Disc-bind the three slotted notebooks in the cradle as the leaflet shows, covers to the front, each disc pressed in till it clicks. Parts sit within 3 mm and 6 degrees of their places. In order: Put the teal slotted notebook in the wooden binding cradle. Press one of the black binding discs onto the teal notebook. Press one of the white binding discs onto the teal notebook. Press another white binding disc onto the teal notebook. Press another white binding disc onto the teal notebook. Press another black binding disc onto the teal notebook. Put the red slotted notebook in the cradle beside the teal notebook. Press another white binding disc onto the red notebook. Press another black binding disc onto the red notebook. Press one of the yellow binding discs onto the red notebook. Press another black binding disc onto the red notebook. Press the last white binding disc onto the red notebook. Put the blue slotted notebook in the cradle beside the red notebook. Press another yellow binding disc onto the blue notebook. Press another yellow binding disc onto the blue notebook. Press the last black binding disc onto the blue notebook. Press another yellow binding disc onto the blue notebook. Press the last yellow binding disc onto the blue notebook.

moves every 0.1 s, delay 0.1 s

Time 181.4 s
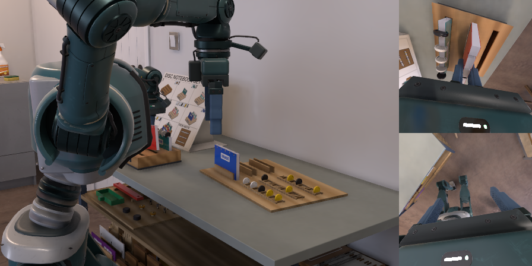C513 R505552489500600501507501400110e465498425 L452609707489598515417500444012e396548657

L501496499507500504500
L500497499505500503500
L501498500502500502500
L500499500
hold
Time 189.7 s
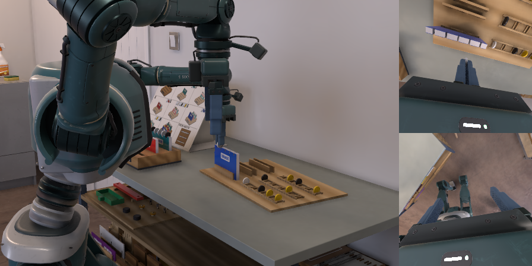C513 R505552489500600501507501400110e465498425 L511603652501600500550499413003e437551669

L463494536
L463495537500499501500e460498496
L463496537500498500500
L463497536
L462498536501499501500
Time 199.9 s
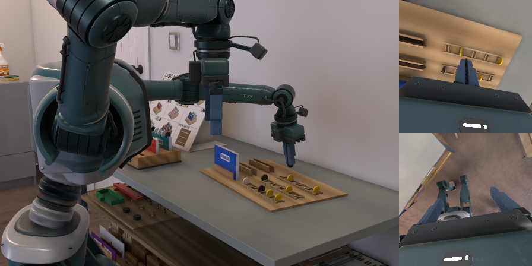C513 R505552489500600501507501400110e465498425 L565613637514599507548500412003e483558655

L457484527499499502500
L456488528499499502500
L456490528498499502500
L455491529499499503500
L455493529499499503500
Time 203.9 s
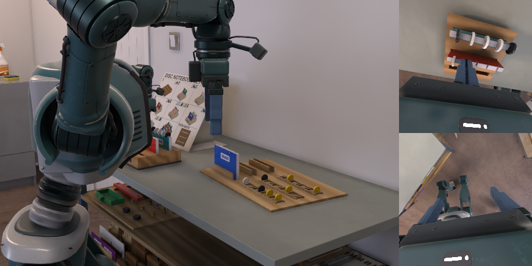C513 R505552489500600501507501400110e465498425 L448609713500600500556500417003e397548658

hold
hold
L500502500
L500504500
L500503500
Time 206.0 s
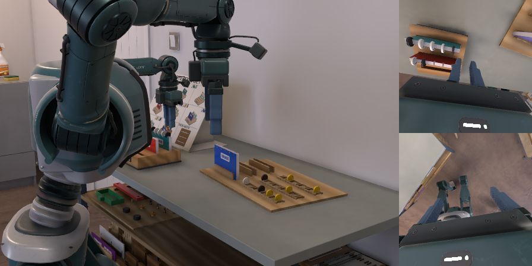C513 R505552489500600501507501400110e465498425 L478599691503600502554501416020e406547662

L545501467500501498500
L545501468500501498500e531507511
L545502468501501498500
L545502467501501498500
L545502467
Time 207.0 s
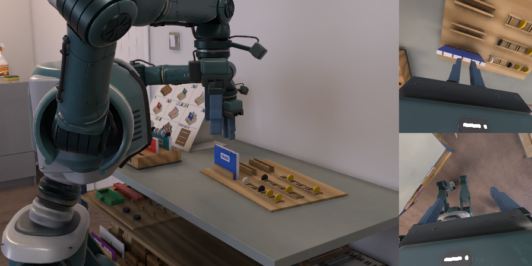C513 R505552489500600501507501400110e465498425 L528602654508600505551500414020e450553669

L544505467501501498500
L544505468501501498500e547504485
L544506468e545501482
L544506467501501498500
L544508467501502498500
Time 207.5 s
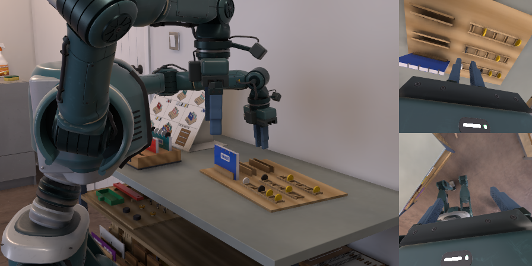C513 R505552489500600501507501400110e465498425 L555605634511599506549500413020e477556659

L544509468501502498500
L543512469501501498500
L542514469501501498500
L541519470501501498500
L539525472501501498500
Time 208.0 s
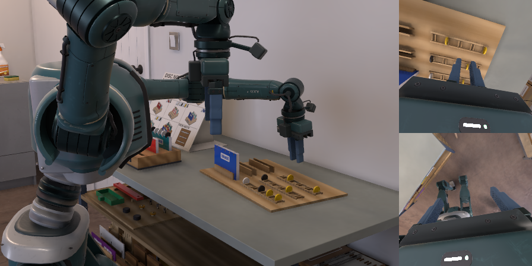C513 R505552489500600501507501400110e465498425 L576612618513599508548500412020e499559640

L530528478501501498500
L517527488
L507521496
L502510500500501499500
hold
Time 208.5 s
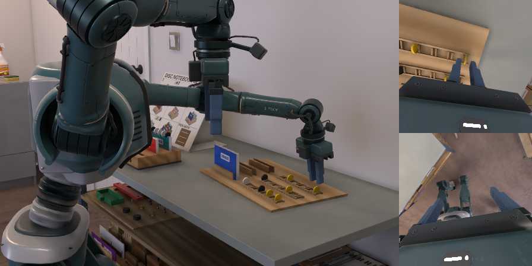C513 R505552489500600501507501400110e465498425 L585624612515599508547500412020e505564629

hold
L500501500
L500502500
L500507500
L500513501
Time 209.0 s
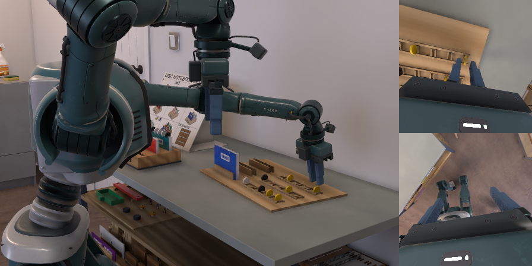C513 R505552489500600501507501400110e465498425 L585625612515599508546500411020e505565629

L500514501
L501511500
L500506500
hold
L500500500
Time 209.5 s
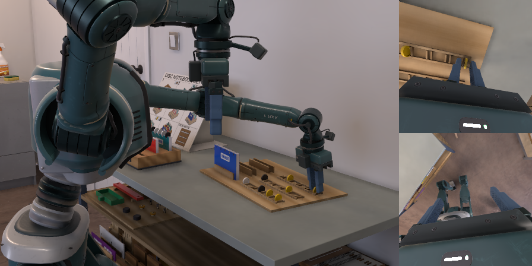C513 R505552489500600501507501400110e465498425 L585630612515599508546500411020e505567628

hold
L500500500500500500480
hold
hold
hold
hold
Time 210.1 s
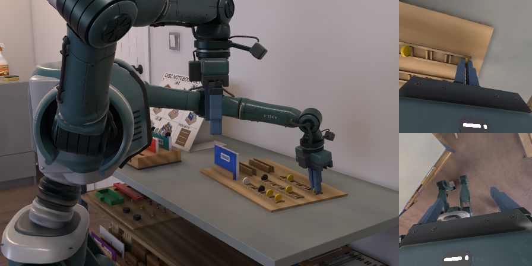C513 R505552489500600501507501400110e465498425 L585630612515599508546500411004e505567628

hold
L500498500
L499488501
L496476503
L486468510499499501500
L475466518
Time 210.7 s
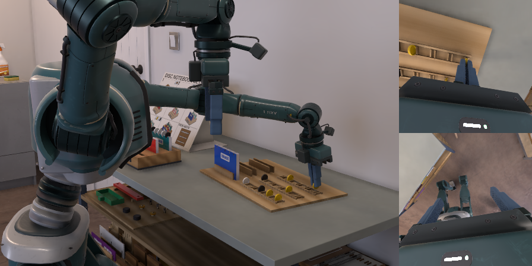C513 R505552489500600501507501400110e465498425 L582621614515599508547500412003e503563633

L466471524499499502500
L461477527499498502500
L459482529499499502500
L458486530499499503500
L458488530499499503500
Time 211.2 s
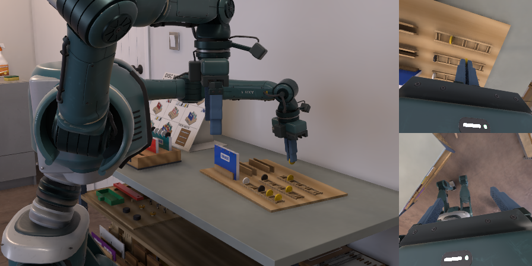C513 R505552489500600501507501400110e465498425 L564609627513599507548500412003e485558653

L457490530498499502500
L456492531499499502500
L456493531499499502500
L457494531499499502500
L457495531499499502500
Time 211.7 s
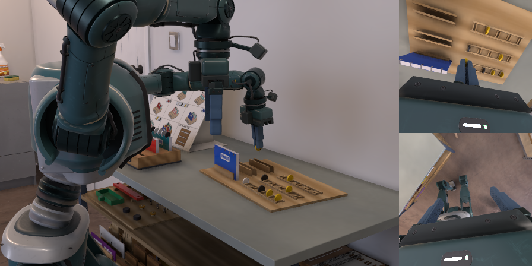C513 R505552489500600501507501400110e465498425 L540604644510599506550500413003e461555666

L457496531499499502500
L456496531499499502500
L456496531499499502500
L457497531499499502500
L457498531499499502500
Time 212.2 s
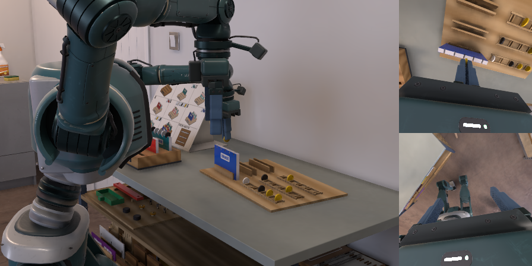C513 R505552489500600501507501400110e465498425 L516601661507600504552500414003e435551669

L456498531499499502500
L456498531499499502500e460496494
L456499531499499502500
L457499531
L456499531499499502500
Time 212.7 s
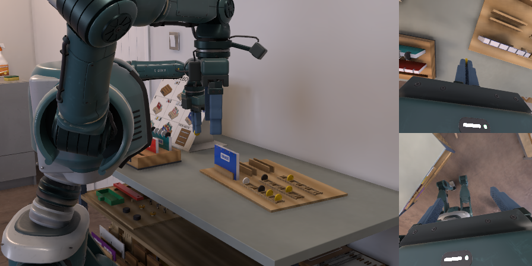C513 R505552489500600501507501400110e465498425 L492600679504600502553500415003e413548665

L456499530
L456500531499499501500e473499488
L457500531499499502500e478500489
L457502530500499502500e482498490
L458504529500499502500e483499490
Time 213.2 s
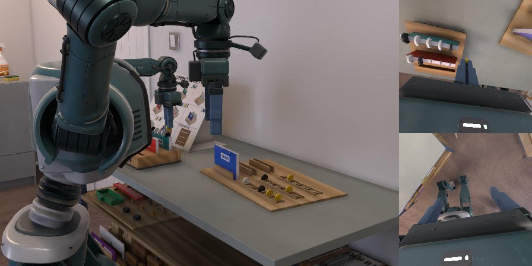C513 R505553489500600501507501400110e465498425 L467600696502600501554499416003e400546659

L460507528e488500493
L470512521499499501500e492501495
L483514512500499501500e497501498
L493509505e500500500
Le500500500
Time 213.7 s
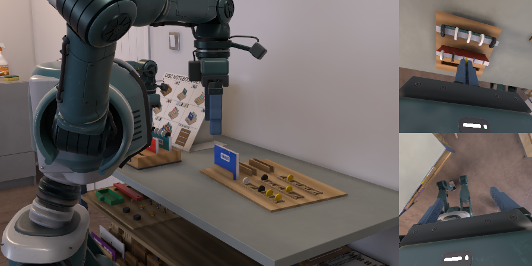C513 R505553489500600501507501400110e465498425 L452606707500600500556500417003e396547657

hold
L500500500
hold
L501503500
L501506499
L501508499
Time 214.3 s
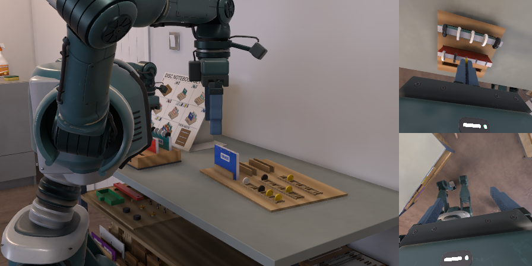C513 R505552489500600501507501400110e465498425 L452607707500600500556500417003e396547657

L500510500
L500512500
L500512500
hold
L500508500
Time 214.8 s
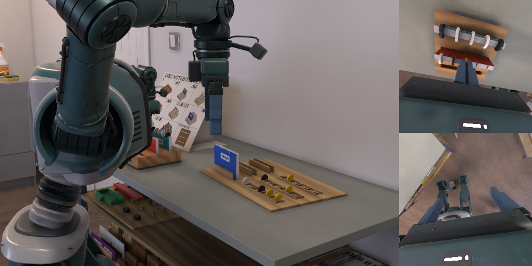C513 R505553488500600501507501400110e465498425 L452610707500600501556501417003e396547657

L500502500
L500496500
L500495500
L500496500
hold
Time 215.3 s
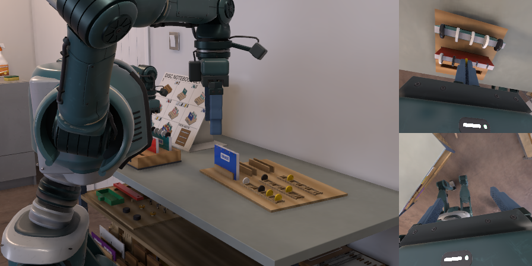C513 R505552489500600501507501400110e465498425 L452609707500600500556500417003e396546657

hold
L500502500
L500504500e501503501
L500503500e501503501
Le499503500
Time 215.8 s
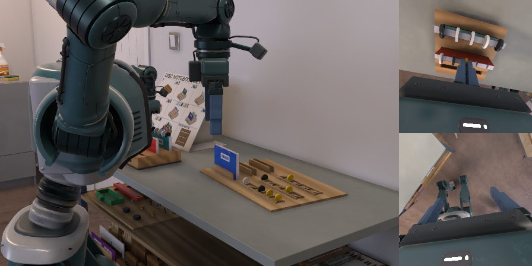C513 R505552489500600501507501400110e465499425 L452610707500600500556500417003e396547657

hold
hold
L500501500
L500501500500500500517
hold
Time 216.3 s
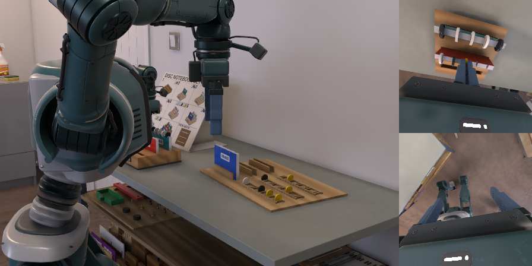C513 R505553489500600501507501400110e465497425 L452610707500600500556500417008e396548657

hold
hold
L500499500
L501491499
L503481497
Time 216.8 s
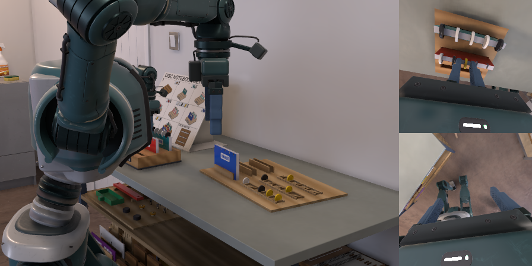C513 R505552489500600501507501400110e465497425 L452608707500600500556500417020e396547657

L513479488
L524483477500501500500
L533491468
L537500464499501500500e512502507
L538505463499501500500e515506509
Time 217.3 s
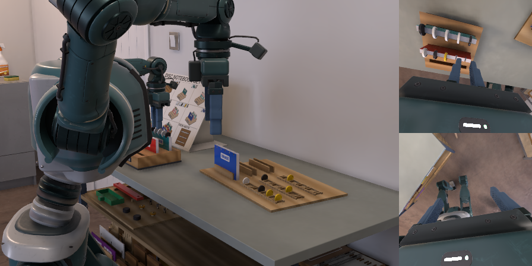C513 R505553489500600501507501400110e465498425 L465602693500600500555500416020e399546658

L538507463500501500500
L538508463500502500500
L538508462
L538508463
L538508463500501499500
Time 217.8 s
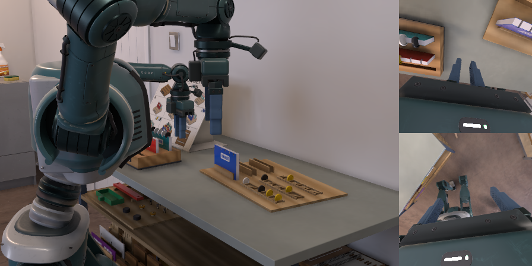C513 R505552489500600501507501400110e465498425 L486606672499600500553501415020e412547665

L539508462500502499500
L538508462
L538507463500501500500
L538507463500502500500
L538508462
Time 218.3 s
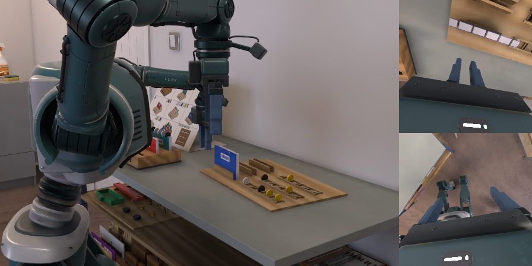C513 R505552489500600501507501400110e465498425 L509611649499600500550501413020e435551669

L538508462499501499500
L538508463499501499500
L538508463500501500500e550507491
L537508462500501500500
L537508463500502499500
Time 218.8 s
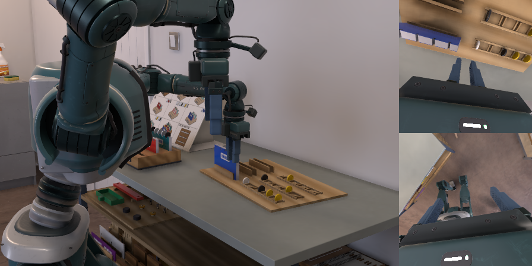C513 R505552489500600501507501400110e465498425 L528615631499600500549500413020e462556666

L536511463
L535514465500501499500
L526517474
L516519484500501500500
L507513493
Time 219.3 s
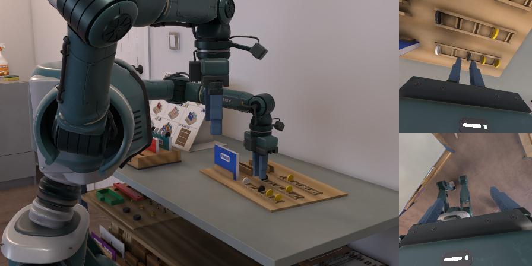C513 R505552489500600501507501400110e465498425 L544623615499600500547500412020e482562655

hold
L500500500500500499500
hold
hold
L500505501
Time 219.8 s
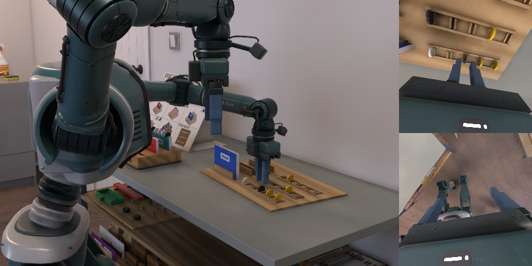C513 R505552489500600501507501400110e465498425 L544624614500600500547500412020e482562655

L499511501
L499513500
L499511500
L500507500
hold
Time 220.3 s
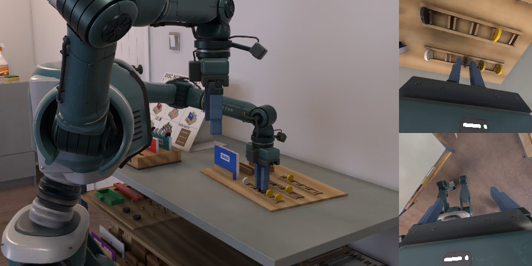C513 R505552489500600501507501400110e465498425 L544629614500600500547500412020e482564655

hold
L500500500500500500480
hold
hold
hold
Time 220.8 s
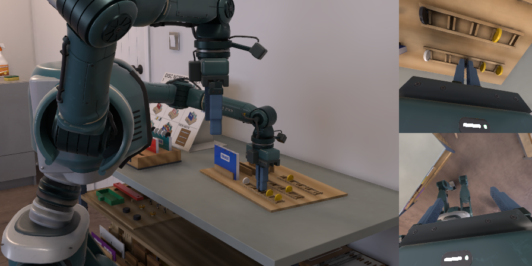C513 R505552489500600501507501400110e465498425 L544630614500600500547500412004e482564655

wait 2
L500499500
L498490501
L496478504500499500500
L486473515
L473474526500499500500
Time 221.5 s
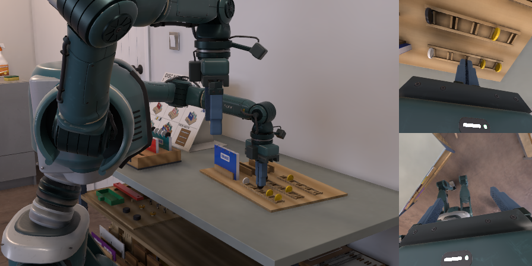C513 R505552488500600501507501400110e465498425 L541622617500600500547500412003e478561658

L466480534500499500500
L463486537500499501500
L461490538500499501500
L460492538500498501500
L461492538
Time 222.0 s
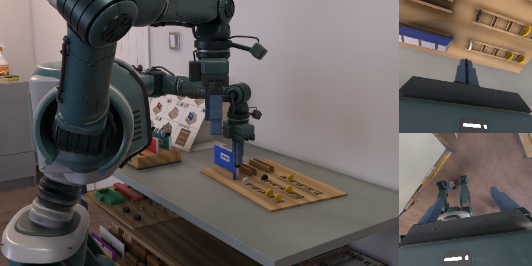C513 R505552489500600501507501400110e465498425 L521614637500600500550500413003e452555668

L461492538
L461492538500499500500
L461492539500498500500
L461492538
L461492538500499501500e457496493
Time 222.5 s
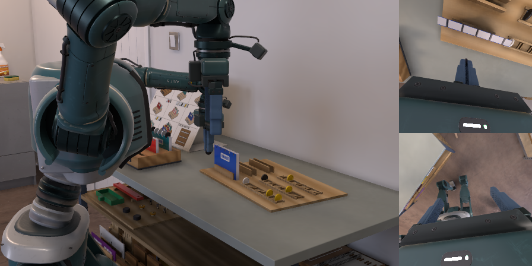C513 R505552489500600501507501400110e465498425 L501610656501600500551500414003e425549668

L461492538500498501500e459497490
L461492538e464495489
L460492539500499501500
L460492539500499500500
L461493538500499500500
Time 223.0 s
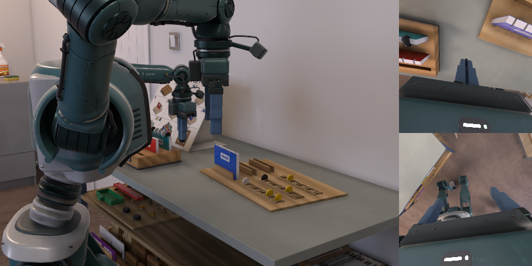C513 R505552489500600501507501400110e465497425 L477605680500600499554499416003e405546662

L461493538
L461495537501498501500e483500490
L462498536e487501492
L471505528500499500500e492501495
L482511517e495501497
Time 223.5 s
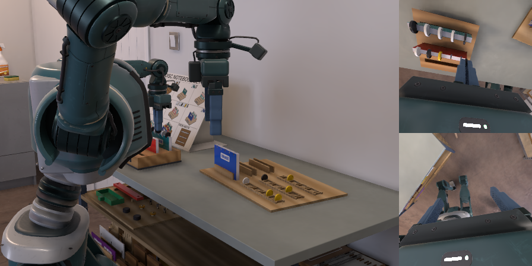C513 R505552489500600501507501400110e465498425 L459603698500600500556500417003e396546657

L492510508
L498504503
hold
hold
hold
L500502500
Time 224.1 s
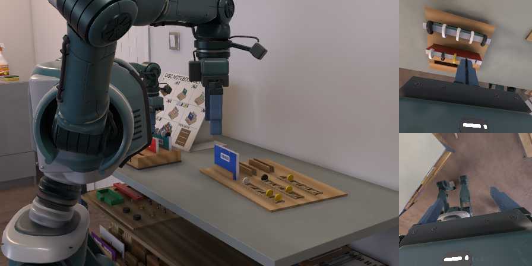C513 R505552489500600501507501400110e465498425 L456606701500600500556500417003e396546656

L501505499
L501508499
L500510500
L500512500
L500513500
